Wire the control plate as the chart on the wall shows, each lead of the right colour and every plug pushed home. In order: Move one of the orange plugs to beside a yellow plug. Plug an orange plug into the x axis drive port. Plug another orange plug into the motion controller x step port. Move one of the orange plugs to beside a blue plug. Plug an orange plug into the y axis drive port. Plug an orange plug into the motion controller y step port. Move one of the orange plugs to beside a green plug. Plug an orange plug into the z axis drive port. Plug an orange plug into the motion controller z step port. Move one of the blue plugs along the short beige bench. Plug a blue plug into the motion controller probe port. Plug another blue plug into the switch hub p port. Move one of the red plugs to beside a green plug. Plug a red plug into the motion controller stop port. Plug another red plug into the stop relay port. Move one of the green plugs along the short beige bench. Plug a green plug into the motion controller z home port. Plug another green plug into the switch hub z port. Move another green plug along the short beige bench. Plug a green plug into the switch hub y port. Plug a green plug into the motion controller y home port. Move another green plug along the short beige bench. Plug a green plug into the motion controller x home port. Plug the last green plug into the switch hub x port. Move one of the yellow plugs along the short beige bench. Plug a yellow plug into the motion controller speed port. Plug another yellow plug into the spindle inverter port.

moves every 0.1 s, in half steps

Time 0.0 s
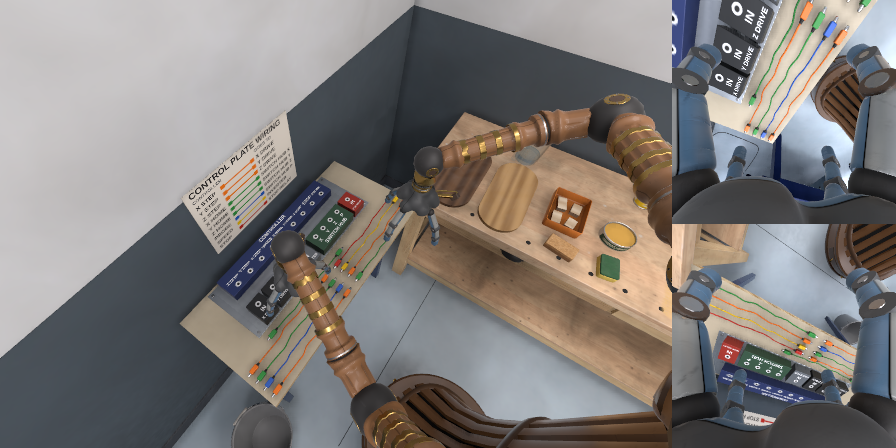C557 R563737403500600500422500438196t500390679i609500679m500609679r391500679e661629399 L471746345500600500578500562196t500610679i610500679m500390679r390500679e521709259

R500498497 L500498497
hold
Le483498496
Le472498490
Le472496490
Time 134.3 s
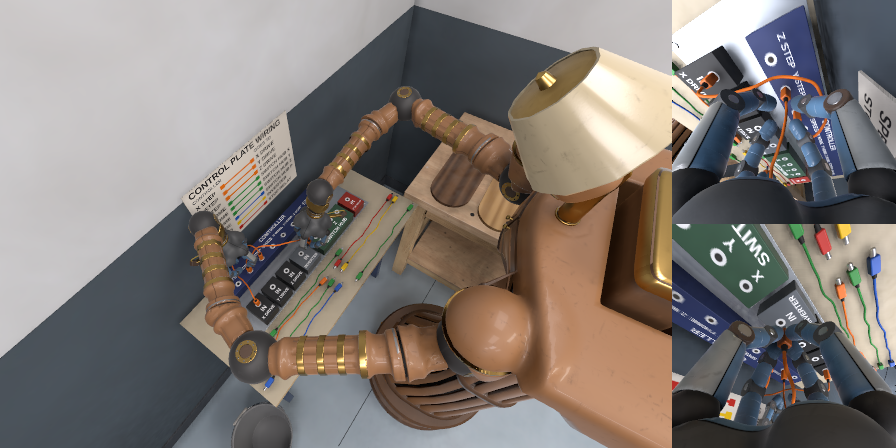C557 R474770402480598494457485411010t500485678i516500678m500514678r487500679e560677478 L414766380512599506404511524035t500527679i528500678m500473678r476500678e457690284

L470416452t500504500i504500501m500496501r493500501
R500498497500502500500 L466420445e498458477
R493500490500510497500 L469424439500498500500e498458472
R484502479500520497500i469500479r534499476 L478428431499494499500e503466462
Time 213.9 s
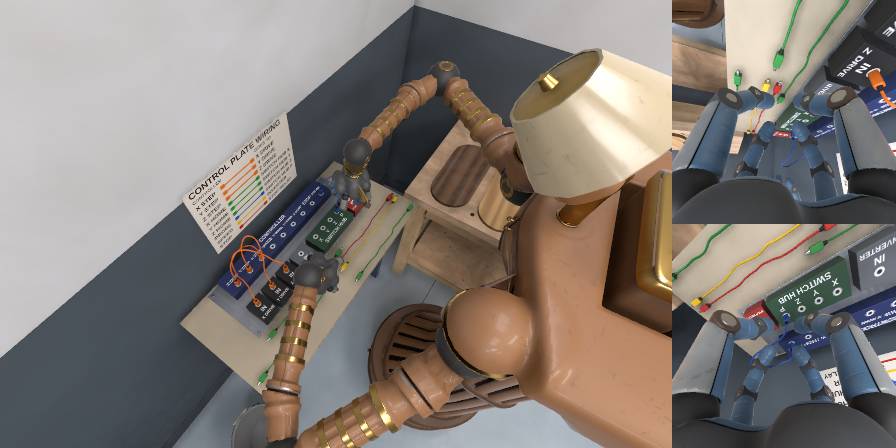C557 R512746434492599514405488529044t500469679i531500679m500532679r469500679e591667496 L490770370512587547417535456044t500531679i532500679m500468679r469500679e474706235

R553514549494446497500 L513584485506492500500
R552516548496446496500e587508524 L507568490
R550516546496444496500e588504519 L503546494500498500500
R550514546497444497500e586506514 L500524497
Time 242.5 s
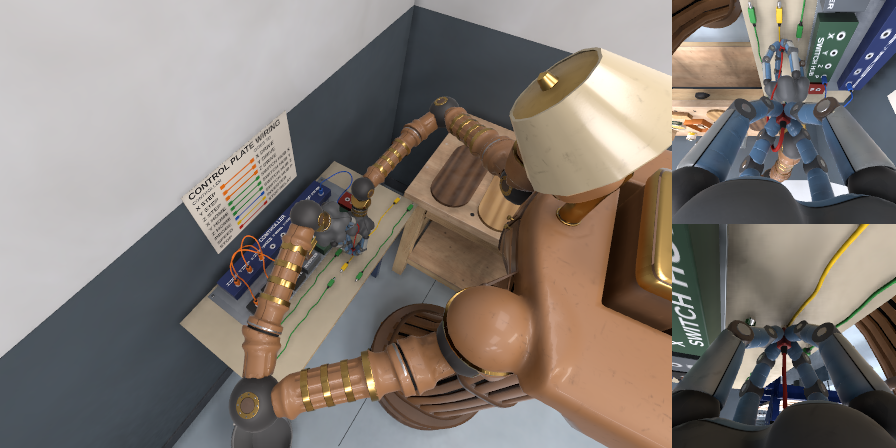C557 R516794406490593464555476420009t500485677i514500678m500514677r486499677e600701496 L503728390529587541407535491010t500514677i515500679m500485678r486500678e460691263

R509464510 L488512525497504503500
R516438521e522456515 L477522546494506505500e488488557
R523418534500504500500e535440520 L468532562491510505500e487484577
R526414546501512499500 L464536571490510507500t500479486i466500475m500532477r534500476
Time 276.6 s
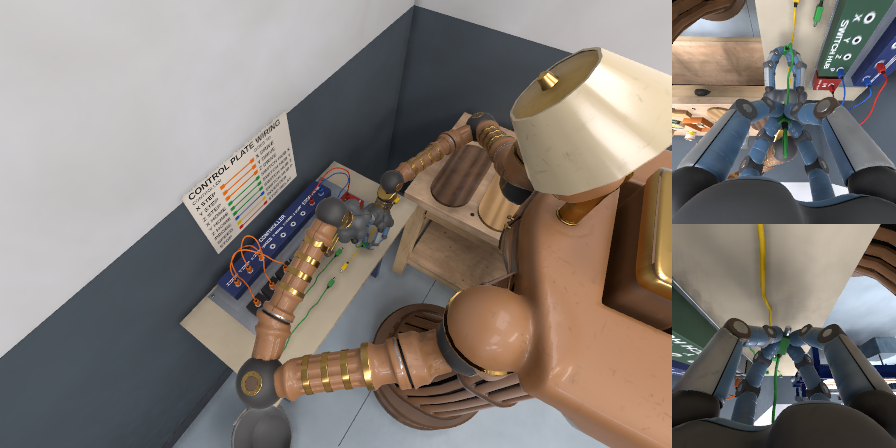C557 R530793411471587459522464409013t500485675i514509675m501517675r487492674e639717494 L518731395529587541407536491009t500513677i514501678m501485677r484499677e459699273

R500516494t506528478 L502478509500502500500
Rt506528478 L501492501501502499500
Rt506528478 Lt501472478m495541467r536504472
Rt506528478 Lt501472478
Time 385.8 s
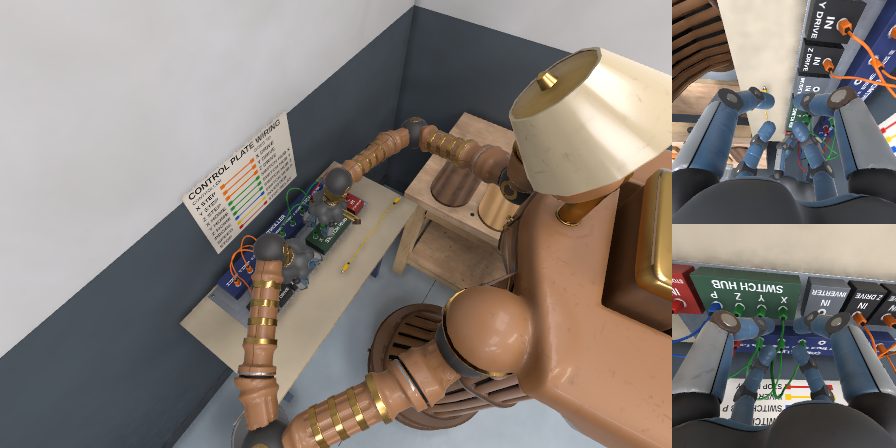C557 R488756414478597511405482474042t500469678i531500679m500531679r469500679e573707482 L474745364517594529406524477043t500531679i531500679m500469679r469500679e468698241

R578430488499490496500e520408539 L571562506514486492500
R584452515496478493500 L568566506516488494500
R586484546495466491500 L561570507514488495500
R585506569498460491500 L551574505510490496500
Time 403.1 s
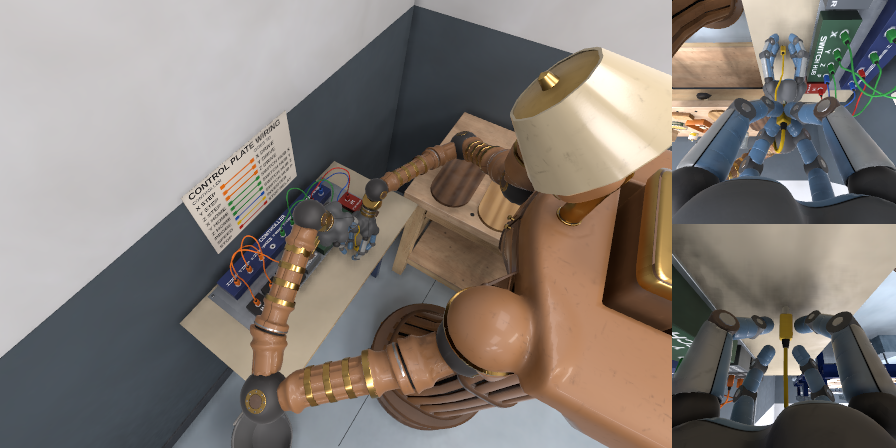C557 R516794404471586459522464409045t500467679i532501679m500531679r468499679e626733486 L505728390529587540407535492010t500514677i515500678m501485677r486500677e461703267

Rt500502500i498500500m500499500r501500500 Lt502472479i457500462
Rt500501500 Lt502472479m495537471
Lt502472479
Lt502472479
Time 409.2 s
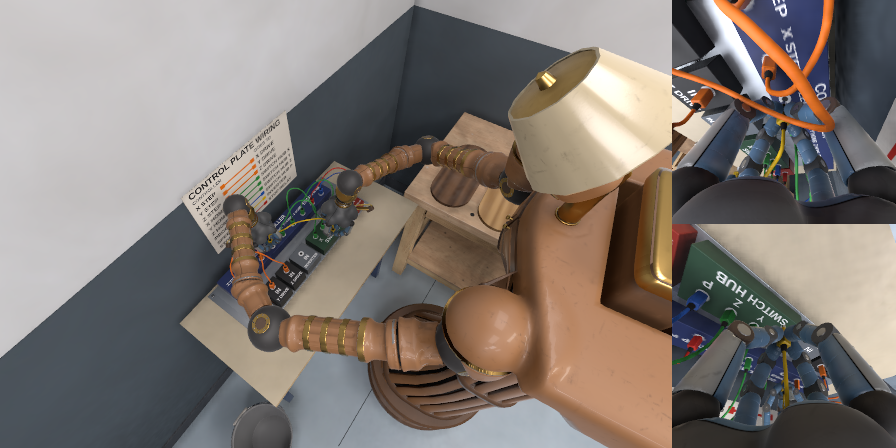C557 R497772415480598498439486422009t500486677i514500678m501514678r485501678e590731479 L435780409519598511403517515010t500514677i514500678m501485677r486500678e461704303

L503502500501500501500
L501498499
hold
hold
Rm497459466r541498466
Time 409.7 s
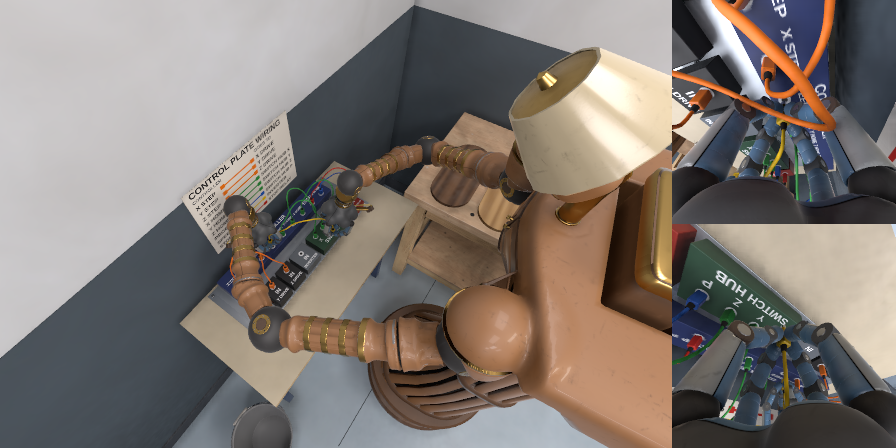C557 R496772415479598498439486422009t500486677i514500678m501514678r485501678e590731479 L435780409518598512403517516010t500514677i514500678m501485677r486500678e461704303

L503500500
L504506502500502503500
L504512502
L503512500501500501500
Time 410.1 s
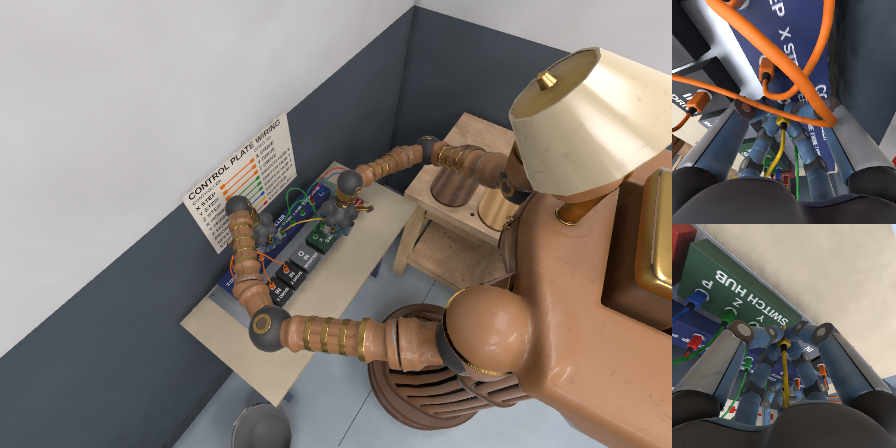C557 R496772415479598498439486422009t500486677i514500678m501514678r485500678e590731479 L435782409517598511403515516010t500514677i514500678m501485677r486500678e461705304

L501512499
L501516499
L503520500
L503524500
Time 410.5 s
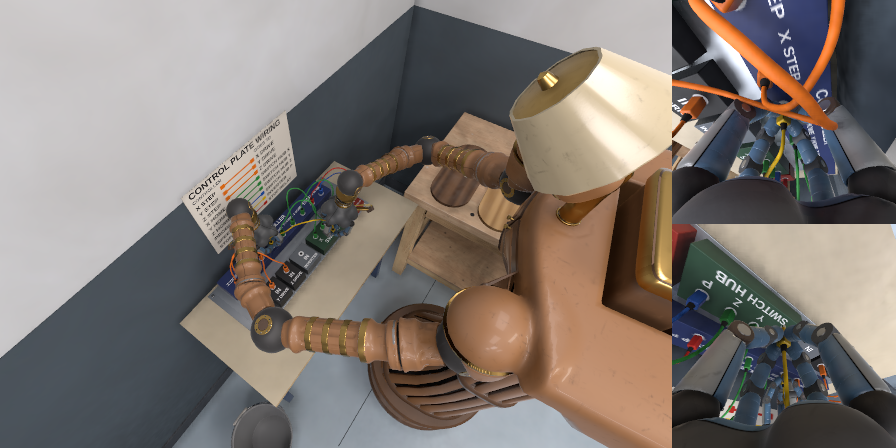C557 R497772415479598498439486422009t500486677i514500678m501514678r485500678e590731479 L435785409517598512403515516010t500514677i514500678m501485677r486500677e462706304

L503526500
L501522499
L503518500
L503508500
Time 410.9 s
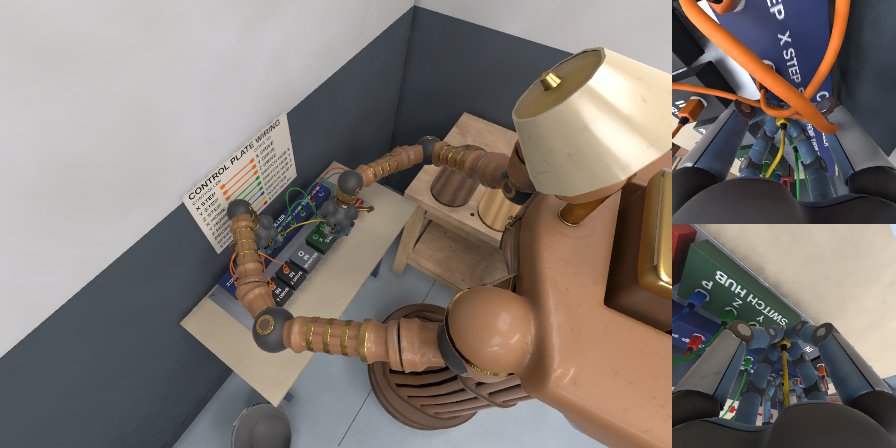C557 R497772415479598498439486422009t500486677i514500678m501514678r485500678e590731478 L435786409517598512402515516009t500514677i514500678m501485677r486499677e462707304

L503504500
hold
L504502499
hold
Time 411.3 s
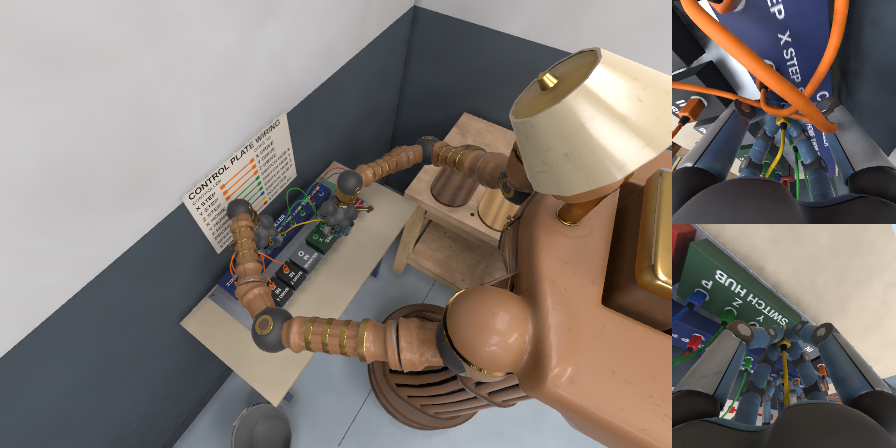C557 R496772415479598498439486422009t500486677i514500678m501514678r485500678e590731479 L435786409517598512402515516010t500514677i514500678m501485677r486500677e462707304

hold
L503504500t500476482i463500470m499536472r536500471
Lt500491492i482500486m499517487r517500486
Rm496459466r541497465 Lt500510500i507500498m499493499r492500499
Lt500517502i516500501m499484502r483500502
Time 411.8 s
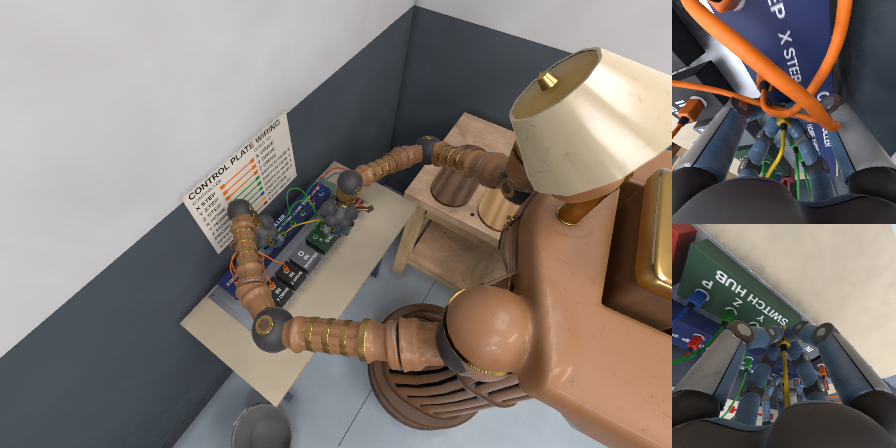C557 R497772415479598498439486422009t500486677i514500678m500514678r485500678e590731479 L435786409517598512403515516016t500518676i517500676m501483675r483500675e462707304

L501500499t500518503i519500502m498481503r481500503
Lt500511502i515500503m499486503r486500503
Lt500508502i505500501m500495501r495500501
Lt500506502i501500501r500500501
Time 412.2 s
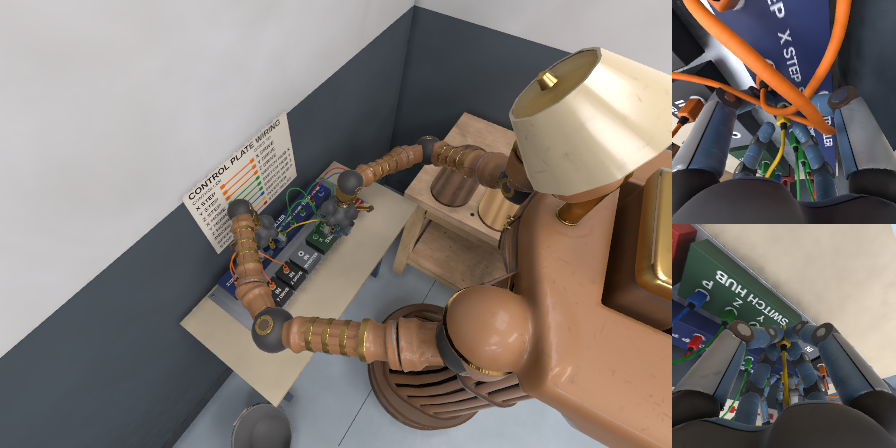C557 R497772415479598498439486422009t500485678i514500678m500514678r485500678e590731479 L435786409517598512402515516044t500530678i532500678m500467679r467500679e462707304

Lt500498500i495500499m500506498r507500498
Lt500490497i486500494m500516493r517500493
Lt500483492i477500487m500524487r525500486
Lt500504502i504500502m500496502r495500502
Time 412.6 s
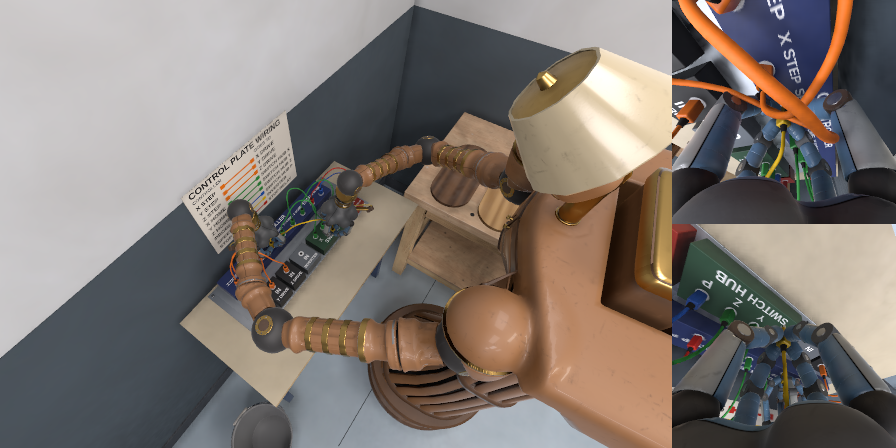C557 R496772416479598498439486422009t500486678i514500678m500514678r485500678e590731479 L435786409517598512402515516016t500518673i516500671m500483671r484500672e462708303

Li514500507
Li519500509m500483508r482500508
Li508500503m500493503r493500503
Lt500504502
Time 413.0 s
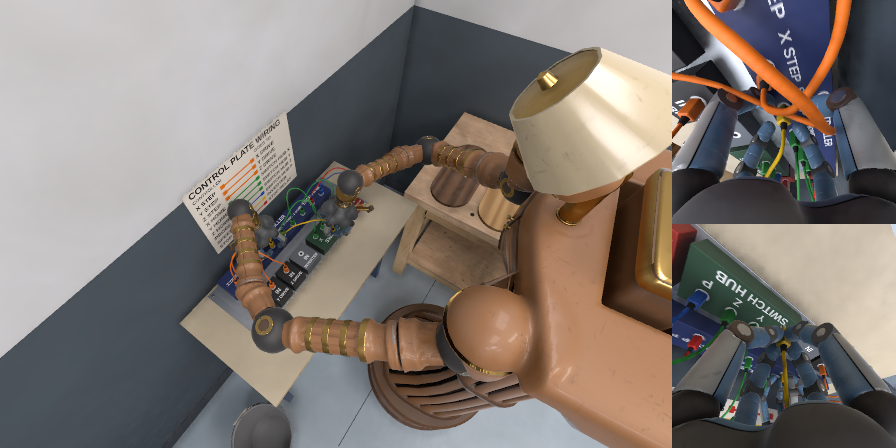C557 R497772415479598498439486422009t500486678i514500678m500514678r485500678e590731479 L435786409517598512402515516042t500529678i531500678m500468679r468500679e462707303

Lt500504502
L501490499m500501500e498490510
L500474497t500505502e495482507
L500448497t500502500i500500501e493474501
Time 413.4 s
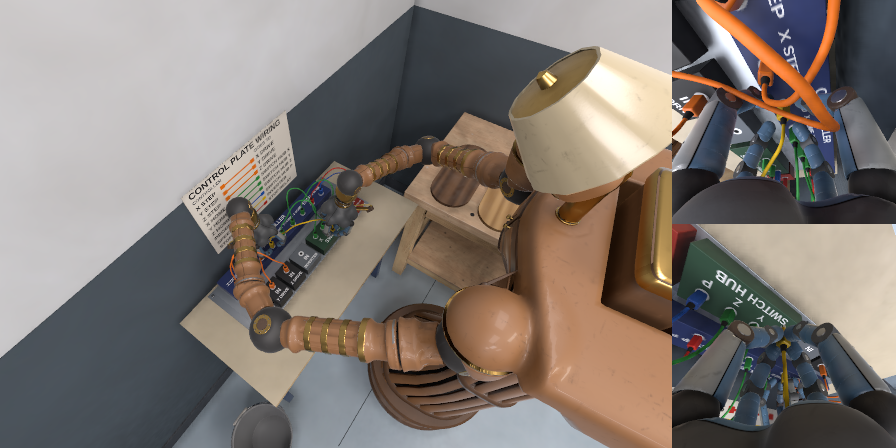C557 R496772416479598498439486422009t500485678i514500678m500514678r485500678e590731479 L435784409517598512402515516045t500533680i533500679m500469679r468500679e461705303

L502424496t500499499i499500500e490466501
L500412494t500498499e490460501
L497410494e491458502
L499412490e491460502
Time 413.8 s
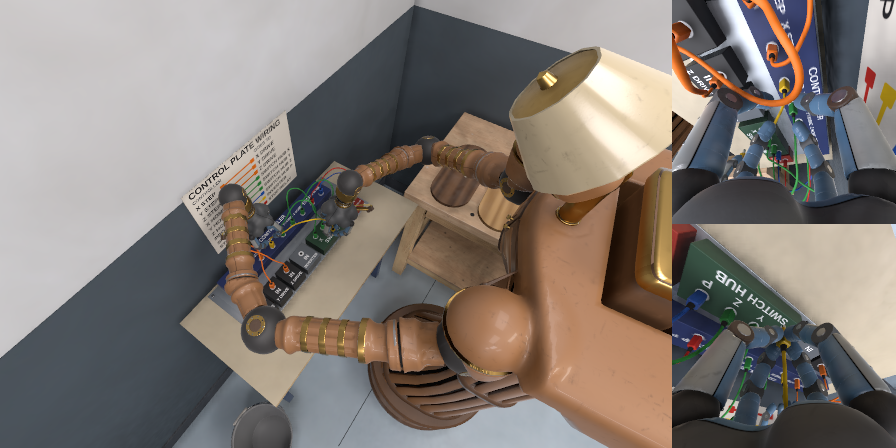C557 R497772415479598498439486422009t500486678i514500678m500514678r485500678e590731479 L435763408517598513402514516044t500532679i532500679m500469679r468500679e459696301

L498412486e492456497
L495410474
L495412462
R496498490501506499500m495459467r542497465 L495418445499498499500
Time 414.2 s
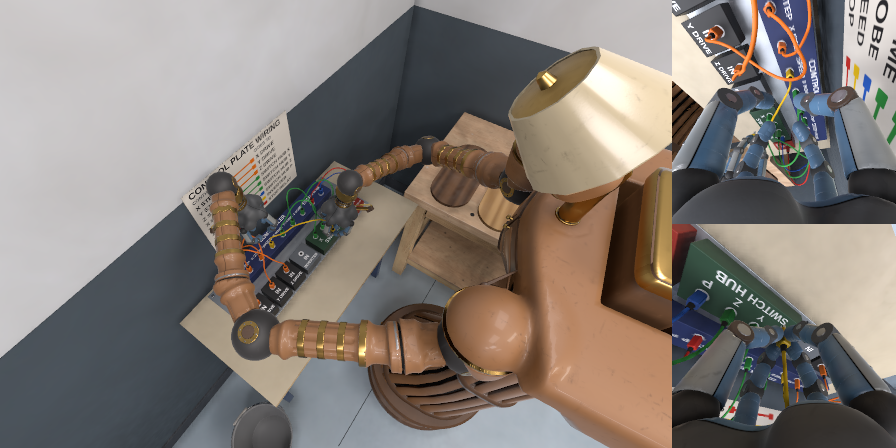C557 R496772415479598498438486423009t500485678i514500678m500514678r485500678e590731479 L433744401516598512402514516044t500532679i532500679m500469679r468500679e457687295

R487500477500514497500 L499426433499496499500e495470450
R473502459500528497500e443486479 L506442421500490497500e497476432
R461504443499540496500e421474472 L514458411500484500500e502488417
R455504436499544496500e409466466 L521474405500478500500e510502410
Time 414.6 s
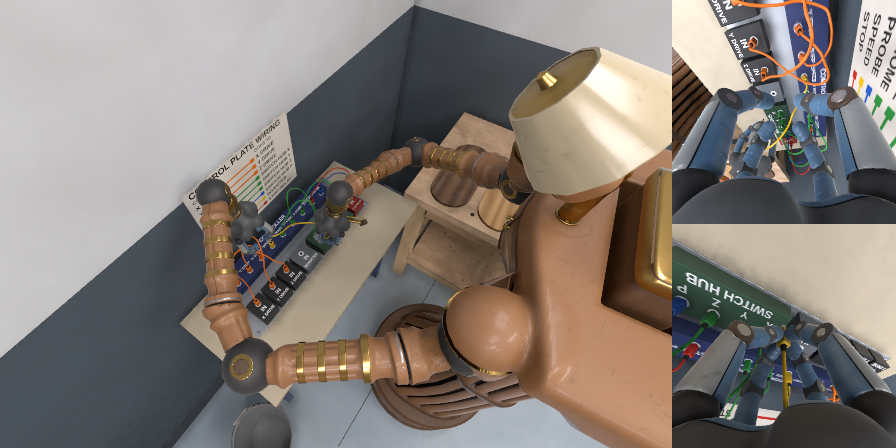C557 R489773406483599502421488440009t500485678i514500678m500514678r485500678e578729474 L435732384514598514401514506044t500532679i532500679m500469679r468500679e456682278

R453502434499546496500e411468456 L527486402500474497500e514510403
R449502441497544497500e422486447 L531492401500474497500e520512403
R444506454497540497500e433500442 L534494404499474499500e524514405
R441508483499530499500i460500466e451498455 L534494407499472499500e530514408
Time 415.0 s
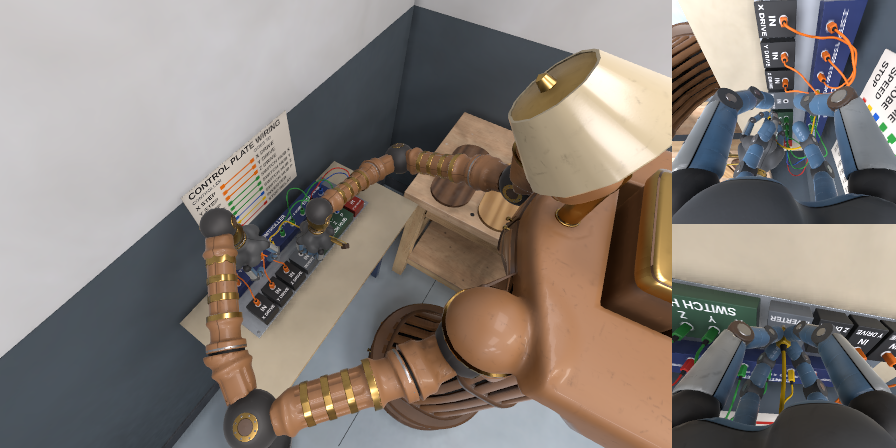C557 R477774394488599506406491468009t500485678i514500678m500514678r485500678e560725463 L441730362511598518402514486044t500532679i532500679m500469679r468500679e461684255

R439508513499516501500e469490475 L532494405499472499500e534510409
R446514530499506501500 L532496408499474499500e538508414
R457520534 L531496415500476497500
R475518523500500503500 L524496435499480496500
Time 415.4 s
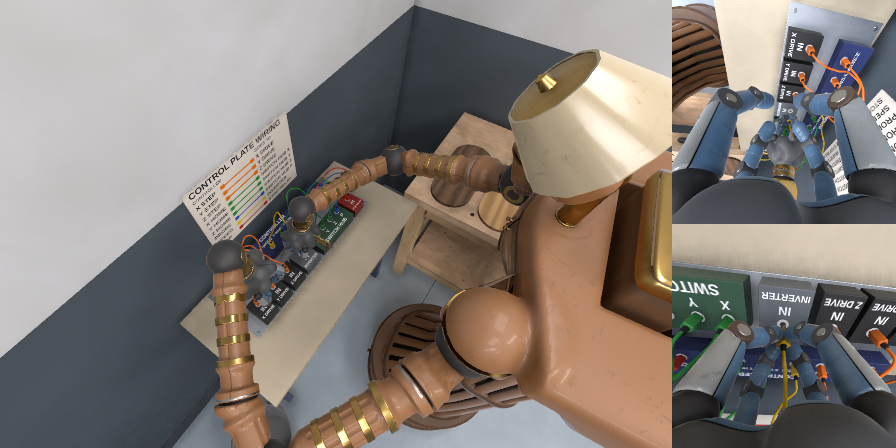C557 R466778399489599506404491473009t500485678i514500678m500514678r485500678e555723459 L446730344508598520406514469044t500532679i532500679m500469679r468500679e470686233

R493514510 L516496458497488497500
R501510504 L509498481499494499500
hold
hold
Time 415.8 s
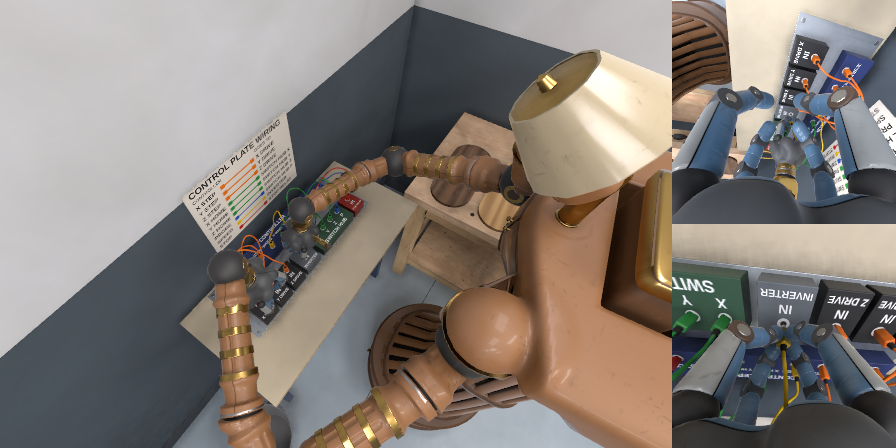C557 R465780400488599506404490473009t500485678i514500678m500514678r485500678e556724459 L448729338508598520408515463044t500532679i532500679m500469679r468500679e473687228

hold
hold
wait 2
R504498502 L504498502
hold
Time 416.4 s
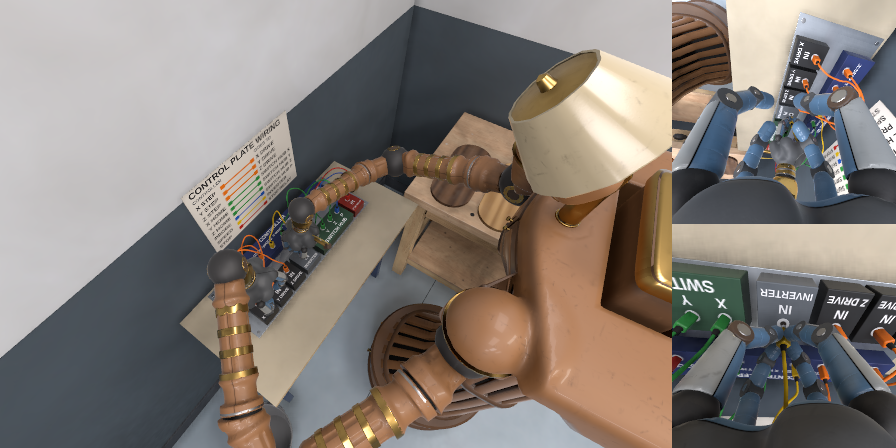C557 R465780400488599506404490473009t500485678i514500678m500514678r485500678e556724459 L448729338508598520408515463044t500532679i532500679m500469679r468500679e473687228

hold
L504496502
hold
R503500500
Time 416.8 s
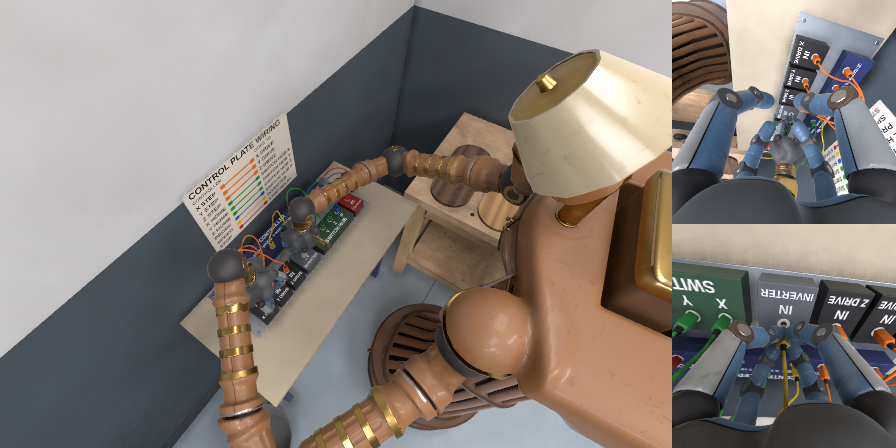C557 R465780400488599506404490473009t500485678i514500678m500514678r485500678e556724459 L448729338508598520408515463044t500532679i532500679m500469679r468500679e473687228

R503506500
R503510500
R501512501
R501512501
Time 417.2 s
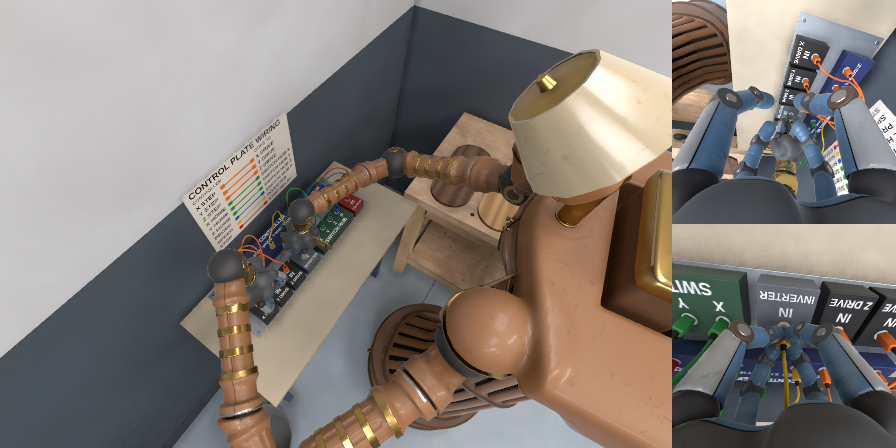C557 R465782400488599506404490473009t500485678i514500678m500514678r485500678e556725459 L448729338508598520408515463044t500532679i532500679m500469679r468500679e473687229

R503514500i460499467m496460468r543497464
R503520500
R503524500
R503526500
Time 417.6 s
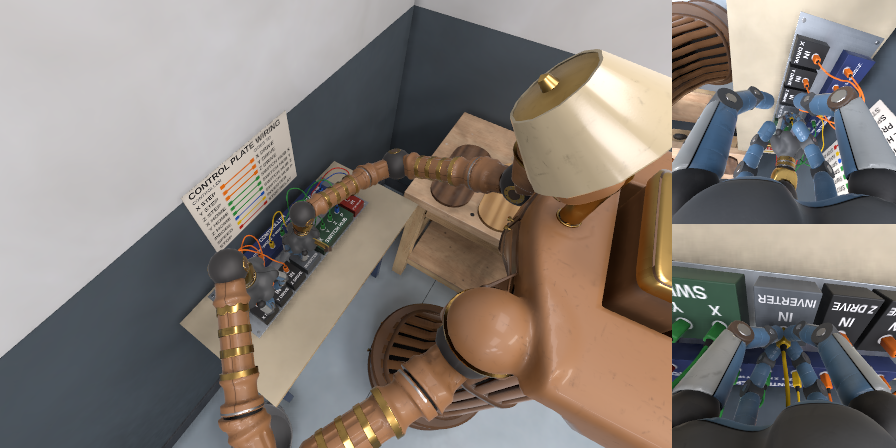C557 R465785400488599506404490473009t500485677i514500678m500514678r485500678e557727458 L448729338508598520408515463044t500532679i532500679m500469679r468500679e473687229

R503522500t500529479i460500466m500458465r542500466
R503520500 L501500501
R503510500
R503504500e497494500
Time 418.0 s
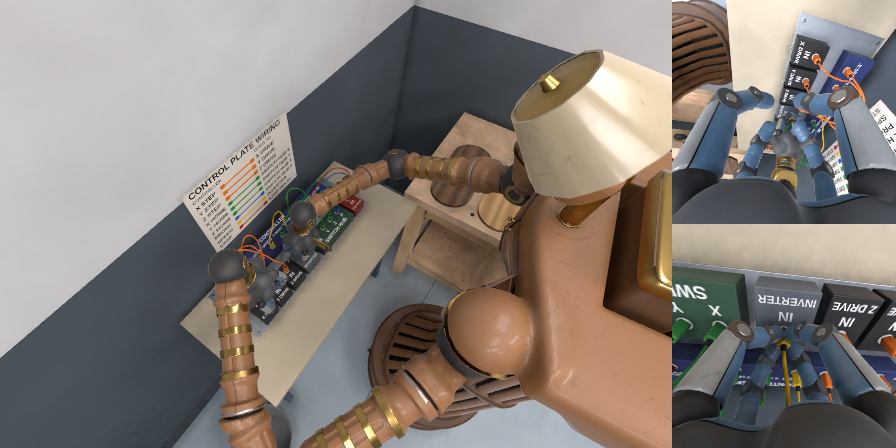C557 R465785400487599506404490473009t500486677i514500678m500514678r485500678e557727458 L448729338508598520408515463044t500532679i532500679m500469679r468500679e473687229

R503502500
hold
hold
Rt500518488i473500481m500472481r527500481
Rt500503498i495500497m500495497r505500497
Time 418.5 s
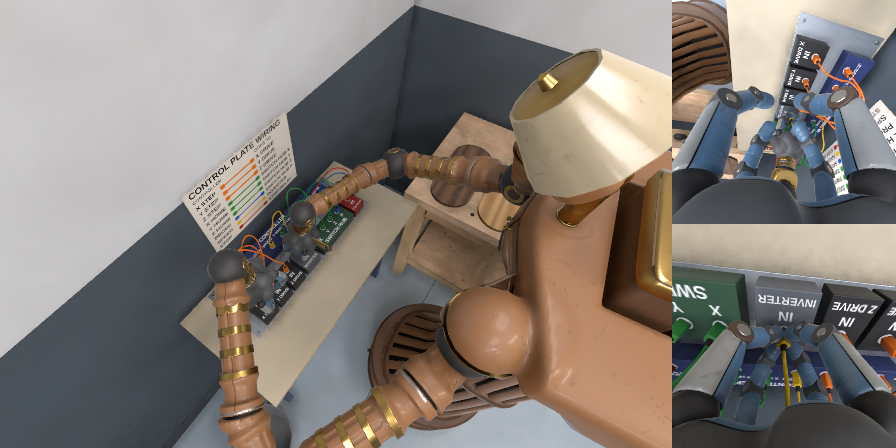C557 R465785400488599506404490473009t500486677i514500678m500514678r485500678e557726458 L448729338508598520408515463044t500532679i532500679m500469679r468500679e473687228

Rt500499500i501500500m500501500r499500500
Rt500499500i501500500m500501500r499500500
Rt500499500i501500500m500501500r499500500
Rt500498499i502500499m500502499r499500499
Rt500492500i509500500m500509500r492500500
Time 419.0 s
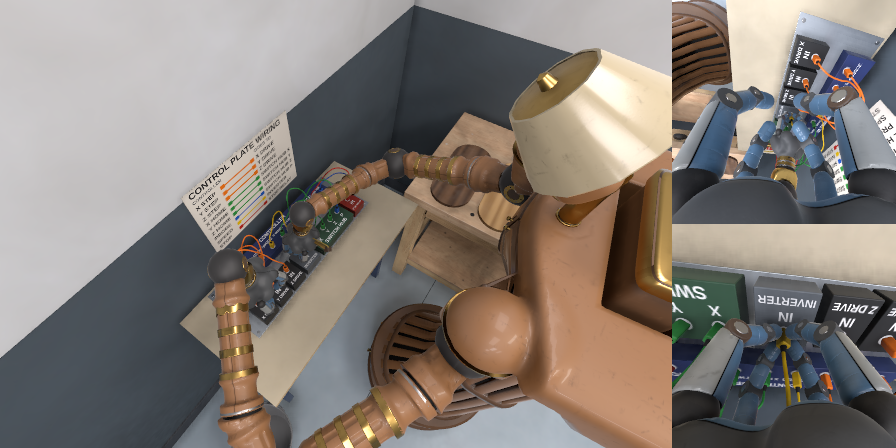C557 R465785400488599506404490473015t500482678i517500678m500517679r482500678e557726458 L448729338508598520408515463044t500532679i532500679m500469679r468500679e473687228

Rt500484500i517500500m500517500r485500500
Rt500487501i514500501m500514501
Rt500494501i508500501m500508501r492500501
hold
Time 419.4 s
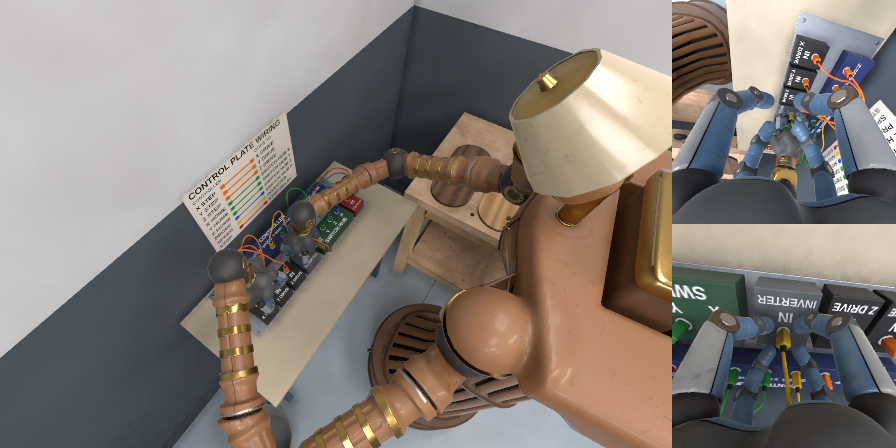C557 R465786400488599506404490473043t500469679i531500679m500531679r468500679e557726458 L448729338508598520408515463044t500532679i532500679m500469679r468500679e473687228

hold
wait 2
R503484500
R503464500 L507498499
R506438500 L519498491499496501500
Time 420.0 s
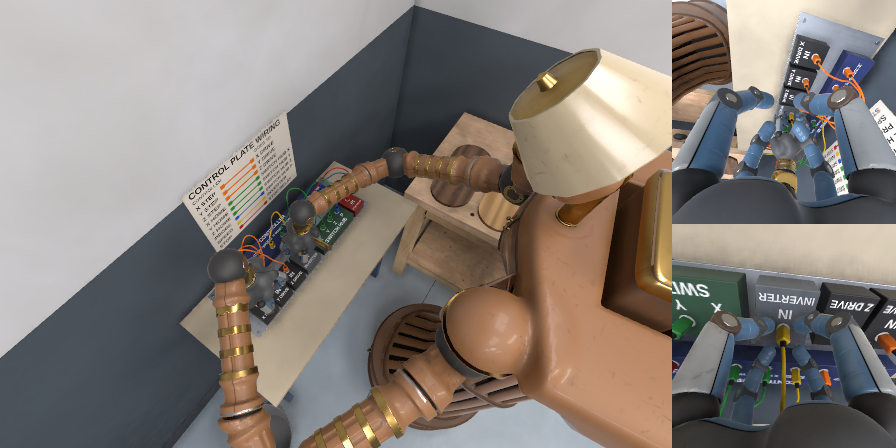C557 R465782400488599506404490473043t500469679i531500679m500532679r468500679e556725459 L448729338508598520408515463044t500532679i532500679m500469679r468500679e473687228

R513418496 L536498478499492501500
R526410487e484458512 L560498459500486500500e533506453
R541410479e483428526 L582496444500480500500e547506438
R552412474e483398537 L588496439500478500500e554510437
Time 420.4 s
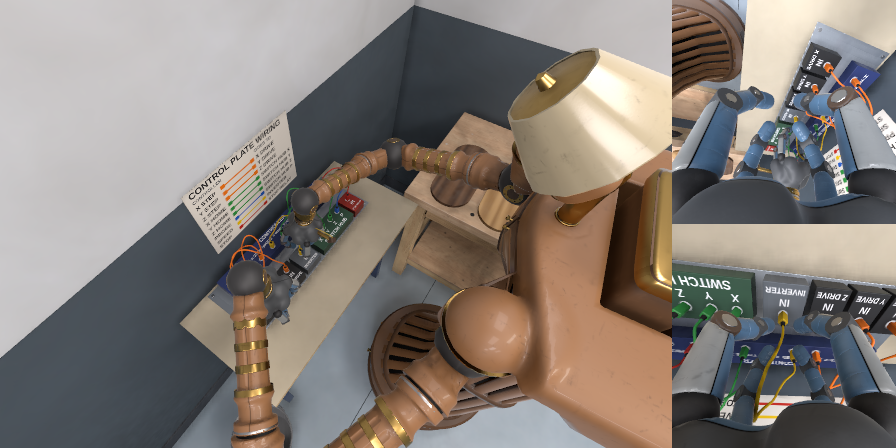C557 R468766398487599506404489473043t500469679i531500679m500532679r468500679e554715463 L458729331505598520412514455044t500532679i532500679m500469679r468500679e481688218

R562418470e486388538 L583498446500480500500e552510444
R566424469500496500500e490394531 L561500460500486497500e540508461
R571428471500492500500e498408524 L538498476499490496500
R579436474500488500500e506432522 L519498491
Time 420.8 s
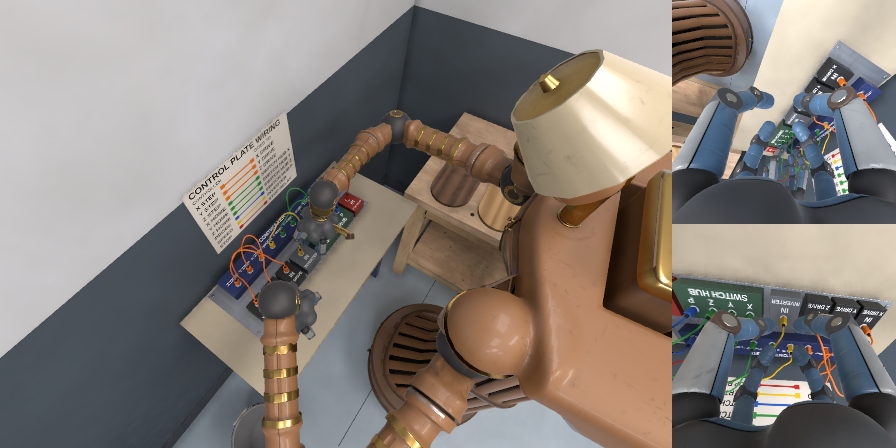C557 R484746390485599507405488470043t500469679i531500679m500532679r468500679e553692470 L473729320502598521419514443044t500532679i532500679m500469679r468500679e490689207

R586444475500482500500e512432522 L507500499499500499500
R593452477500474500500e517438522
R599458477501470501500e520462522
R596462477500472503500e519482518
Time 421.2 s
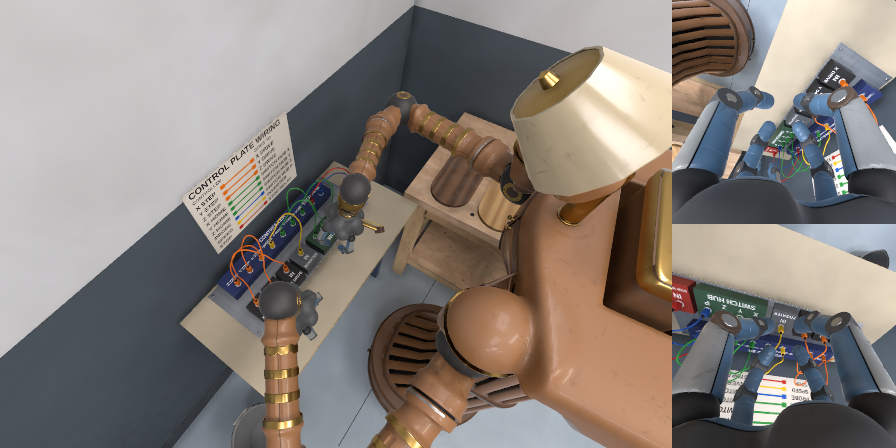C557 R500736385482598506411487456043t500469679i531500679m500532679r468500679e557679476 L474729320503598520420514442044t500532679i532500679m500469679r468500679e490689207

R587466480501474501500e515486516
R564474487500480500500e512484510
R540484493500488500500e506496503
R519492497e501502501
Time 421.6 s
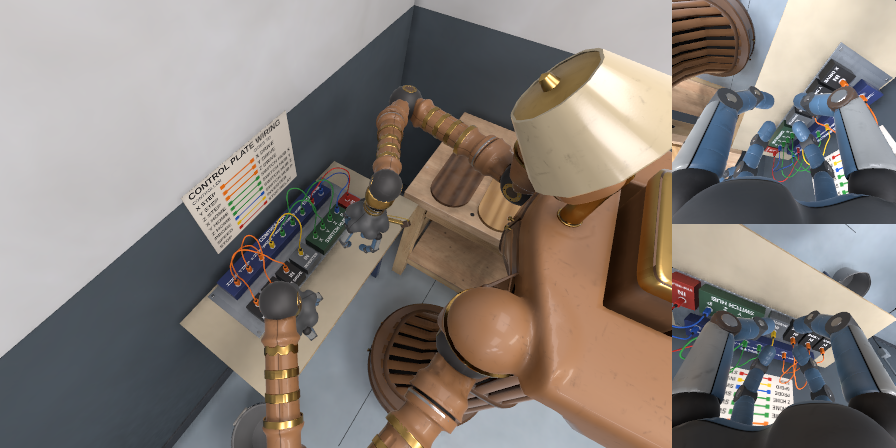C557 R517729381478598503421485441043t500469679i531500679m500532679r468500679e559676478 L474729320503598520419514442044t500532679i532500679m500469679r468500679e490689207

Re500500500
hold
R506500500 L504498502
hold
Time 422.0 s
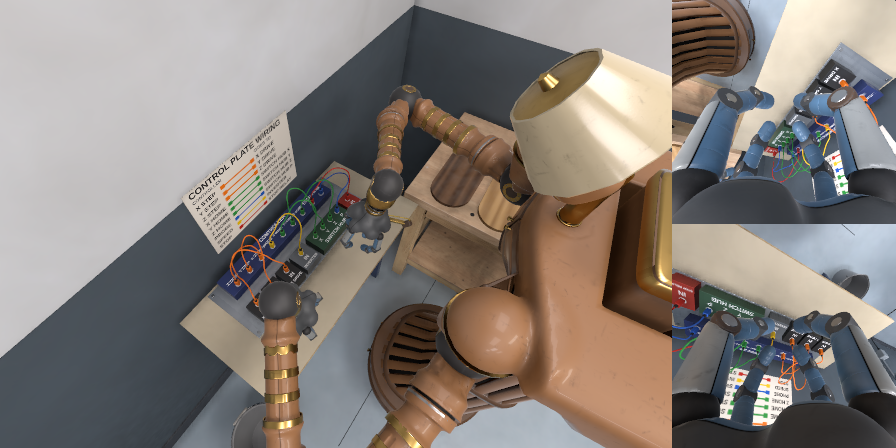C557 R517729381479598503421485441043t500469679i531500679m500532679r468500679e559676478 L474729320503598520420514442044t500532679i532500679m500469679r468500679e490689207

hold
hold
hold
hold
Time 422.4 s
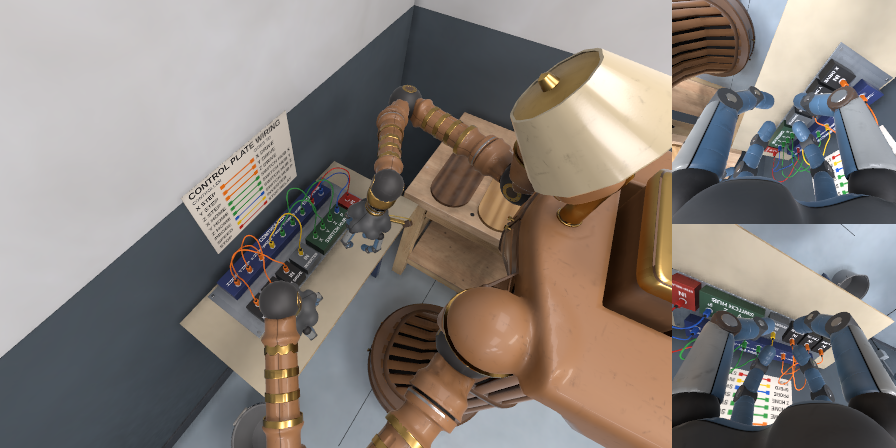C557 R518729381479598503421485441043t500469679i531500679m500532679r468500679e559676478 L474729320503598520419514442044t500532679i532500679m500469679r468500679e490689207

hold
hold
hold
hold
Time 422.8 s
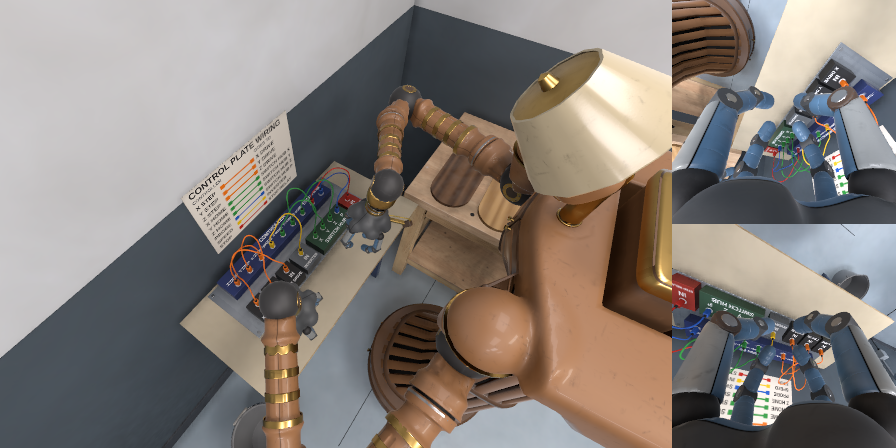C557 R518729381479598503421485441043t500469679i531500679m500532679r468500679e559676478 L474729320503598520419514442044t500532679i532500679m500469679r468500679e490689207

done
